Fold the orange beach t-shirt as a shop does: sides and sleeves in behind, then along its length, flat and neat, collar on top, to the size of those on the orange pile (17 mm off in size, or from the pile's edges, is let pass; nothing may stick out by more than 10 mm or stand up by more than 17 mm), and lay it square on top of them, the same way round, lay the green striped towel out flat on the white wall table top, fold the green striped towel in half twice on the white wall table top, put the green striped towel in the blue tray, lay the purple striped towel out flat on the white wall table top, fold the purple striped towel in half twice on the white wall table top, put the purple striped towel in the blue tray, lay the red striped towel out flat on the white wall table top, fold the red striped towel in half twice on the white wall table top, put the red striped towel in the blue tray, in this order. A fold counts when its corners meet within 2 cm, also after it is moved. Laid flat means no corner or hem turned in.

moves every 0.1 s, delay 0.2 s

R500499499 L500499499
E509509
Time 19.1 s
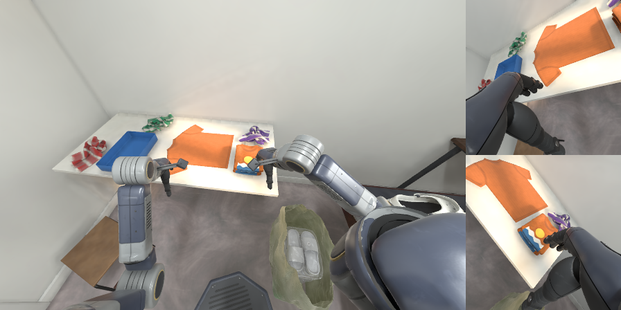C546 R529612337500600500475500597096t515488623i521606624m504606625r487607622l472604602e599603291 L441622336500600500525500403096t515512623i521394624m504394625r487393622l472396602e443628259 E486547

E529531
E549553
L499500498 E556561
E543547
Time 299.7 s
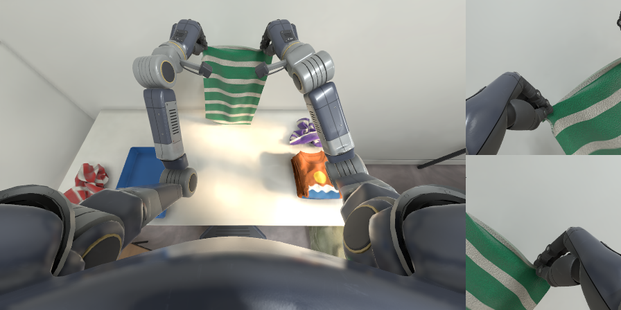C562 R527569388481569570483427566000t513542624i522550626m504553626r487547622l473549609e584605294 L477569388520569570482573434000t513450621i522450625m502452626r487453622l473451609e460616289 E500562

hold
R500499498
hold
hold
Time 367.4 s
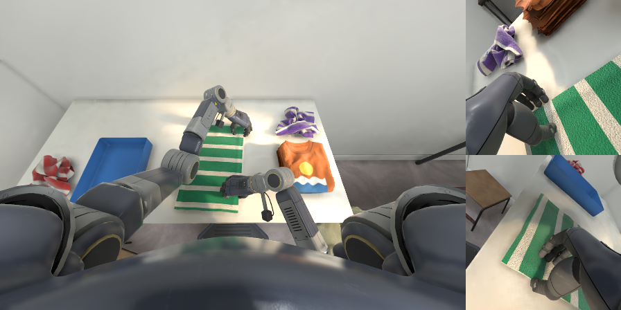C562 R502656289491600501401491508036t515521624i521572626m504572625r487573622l472575609e562624222 L510657367496600501400496507036t515480624i521428625m504428625r487427622l472425609e462607300 E500562

Rt500504500i500495500m500496500r500496500l500496500 Lt500496500i500503500m500504500r500504500l500504500
R497506499m500495500r500495500l500495500 L496504499t500495500i500504500r500505500l500505500
R494506499t500504500i500494500m500495500r500495500l500495500 L494503499m500505500r500505500l500505500
R492506500500499501500i500494500m500495500r500495500l500495500 L492503499t500495500i500504500m500505500r500505500l500505500
R492506500i500494500m500495500r500495500l500495500 L492503500t500496500i500504500m500505500r500505500l500505500
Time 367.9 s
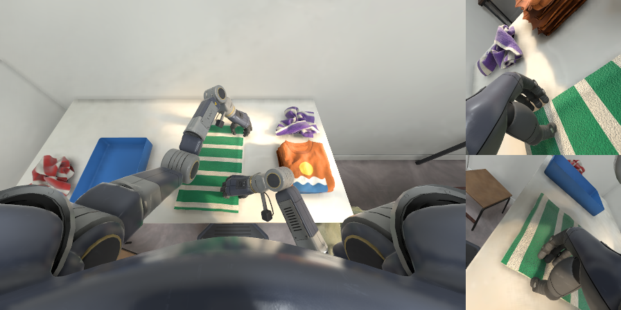C562 R502656289491600501401491508032t515521624i521568626m504569625r487569622l472571609e562624222 L510657367496600501400496507033t515478624i521430625m504431625r487430622l472429609e461607300 E500562

R492506499t500505500i500494500m500495500r500495500l500495500 L492503500t500497500i500504500m500505500r500505500l500505500
R492506499t500501500i500494500m500495500r500495500l500494500 L492503499t500498500i500504500m500505500r500505500l500505500
Ri500494500m500495500r500495500l500494500 L494503499t499499501i500504500m500505500r500505500l500506500
Ri500494500m500495500r500495500l500494500 Lt500499501i500504500m500505500r500505500l500506500
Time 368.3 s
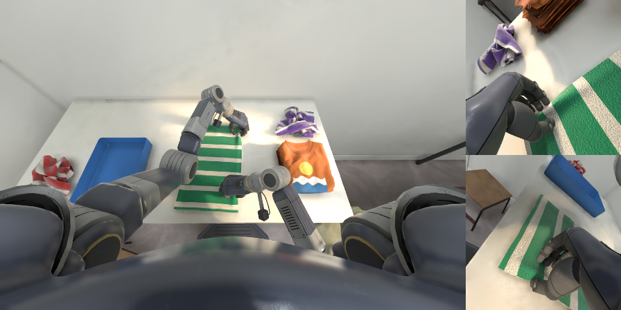C562 R499656290492600501401492508026t515521624i521561626m504562625r488563622l472565609e561625224 L507657367496600501400496508019t516470624i521435625m504437625r487437622l472435609e460608300 E500562

Ri500493500m500495500r500495500l500494500 Lt500499501i500504500m500505500r500505500l500506500
Ri500493499m500495500r500495500l500494500 L497503499t499498501i500504500m500505500r500505500l501506500
Ri500492498m500495500r500495500l501494500 Lt499497501i500505500m500505500r500506500l501506500
Rm500495500r500495500l501494500 Lt499496500i500505500m500506500r500506500l500506500
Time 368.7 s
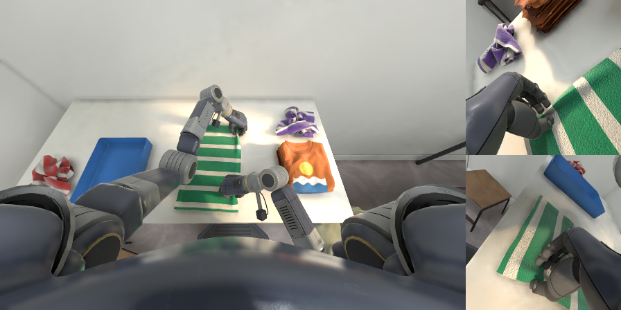C562 R498656290491600501401491508022t514519624i521555627m504556625r487557622l472557609e562625225 L506656367496600501400496508010t516466624i521440625m504443625r487443622l472442609e460608300 E500562

Rm500495500r500495500 Lt499495500i500505500m500506499r500506500l500505500
Rm500494500r500495500 Li500506500m500507499r500505500
R499506499t502519497i499493497m500496498 Lt500499500i500506500
Rt503534491i498486494m501493496 Li499508498
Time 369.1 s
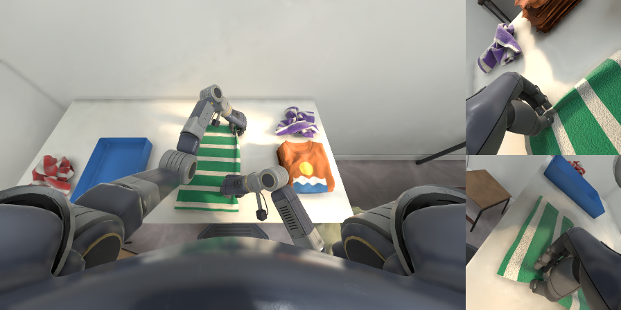C562 R498656290491600501401491507016t514519624i521548625m504551626r487550622l473550610e562625225 L506656367495600501400495508003t515464625i521444626m504448626r487450622l472450610e460608300 E500562

Rt505541484i498482490m501491494 Lt500491498i499505498
Rt505538484m501490495 Lt501476492i499511496m501507496
Rt505538484 Lt504463483i498517492m501511494
Lt505457477i498521489m501513492
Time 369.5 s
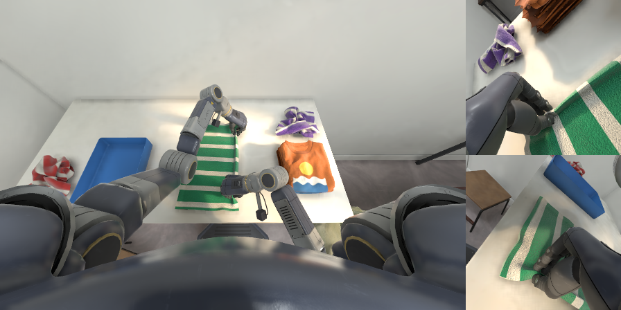C562 R498656290491600501401491507002t514528624i521545624m504546624r487547622l473549609e562625224 L506656367496600501400496508001t516466626i521449626m504450627r487453622l472451609e460608300 E500562

Rt505537484
Lt504459478
R499504499 L499503499i498523489
R498501499500500499500t505537483 L497500499500500499500
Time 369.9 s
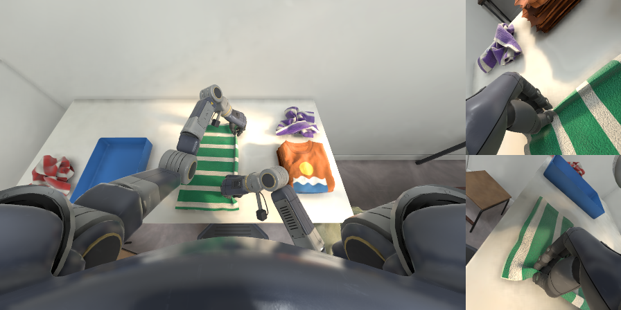C562 R498656290491600501401491507001t514530624i521546624m504545624r487547622l473549609e562625224 L506656367495600501400495508000t516462625i521447626m505451626r487453622l472451609e460608300 E500562

R497497499500500498500 L496495499500500498500
R495491499500500497500 L494489499500500498500
R493486499500500496500 L493484499501500497500
R493483499500500496500 L493483499501500497500
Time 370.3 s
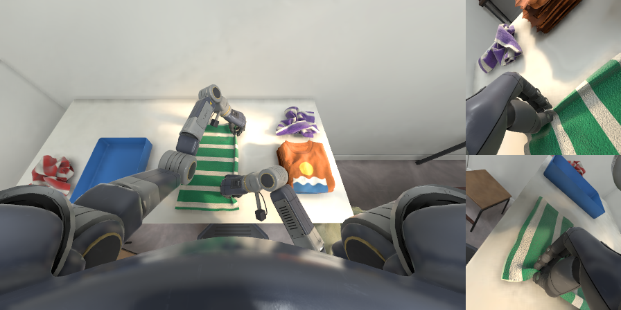C562 R498655289492600501401492508001t515530624i521547624m504545624r487547622l473549609e562625225 L505656366497600501400497508000t516461625i521446626m505450626r487453622l472451609e459608299 E500562

R493485499499500496500 L494485499500500498500e501500500
R495489499499500497500 L496488500500500498500e502499501
R497492499500500498500 L498492499
L498496499
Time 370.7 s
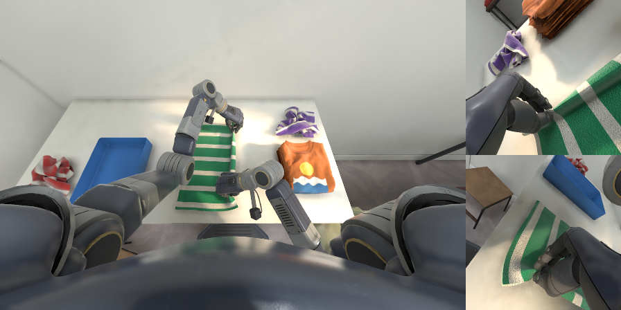C562 R495649289498600500400498508001t515531624i521547624m504546624r487547622l473549609e561627231 L503649366501600501400500508000t516461625i521447626m505450626r487453622l472451609e458609299 E500562

hold
R500500499
hold
hold
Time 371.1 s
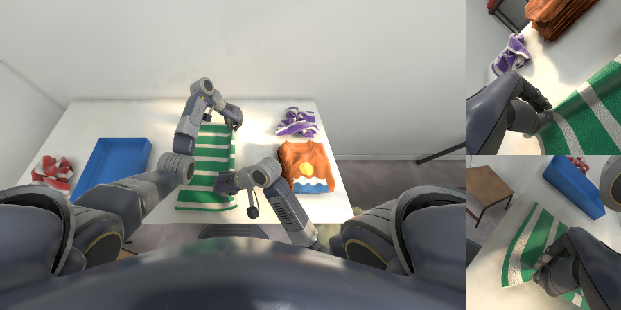C562 R495647289500600500400500508001t515531624i521547624m504546624r487547622l473549609e560628234 L502647366502600501400502508000t516461625i521446626m505450626r487453622l472451609e458609299 E500562

hold
Le490498503
Le482498505
Le481497505
Le482496505
L500499500e482494506
